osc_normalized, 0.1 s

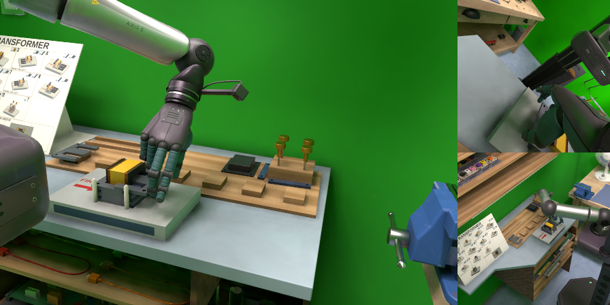R 458 -52 70, -1 12 -99, -99 -16 -1, 82, tips 15 11 124, 23 119 118, 4 97 126, -10 40 66, -21 39 60. Base. Camera -103 -341 361, 89 29 -34, 33 -94 6

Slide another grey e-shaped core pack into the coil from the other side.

[-0.001, 0.008, 0.001, 0.000, 0.000, 0.000, -0.70, 0.000, 0.000, 0.000, 0.000, 0.000, 0.000, 0.000, 0.000, 0.000, 0.000, 0.000, 0.000, 0.000, 0.000, 0.000, 0.000, 0.000, 0.000]
